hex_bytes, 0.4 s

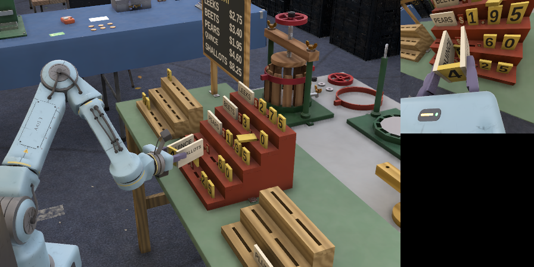R -77 752 1242, 70 17 69, 70 1 -72, 48. Base. Camera 893, -1 48 88, 100 3 0

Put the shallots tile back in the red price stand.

701821817800800800E27800800800
